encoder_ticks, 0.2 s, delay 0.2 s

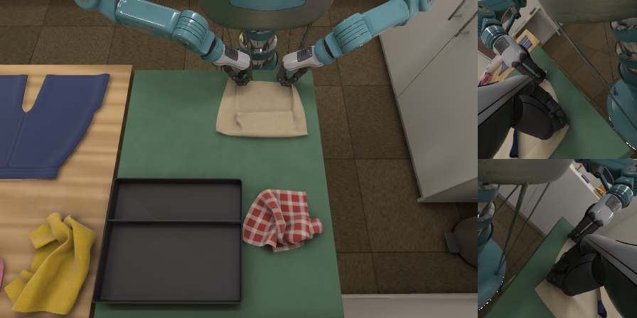R joints 19 44 -55 128 51 -60 -29, 257 -81 15, -1 2 -100, 3 100 2, 0, tips 13 49 121, 20 47 123, 4 55 125. L joints 11 35 -42 126 52 -71 -41, 262 78 16, -1 -2 -100, 3 100 -2, 0, tips 14 -46 121, 19 -57 125, 4 -54 124. Torso joints 289. Base. Camera 795 -90 699, -38 1 -93, 2 100 1
2265,2547,1422,3499,2630,1364,1717,0,13,49,121,20,47,123,4,55,125,2172,2452,1566,3478,2645,1237,1585,0,14,-46,121,19,-57,125,4,-54,124,289,0,0,2048

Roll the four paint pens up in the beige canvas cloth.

2359,2531,1454,3472,2794,1270,1733,0,17,56,119,20,44,121,5,49,123,2269,2427,1593,3446,2772,1130,1639,0,16,-53,118,20,-44,121,4,-50,122,289,0,0,2048
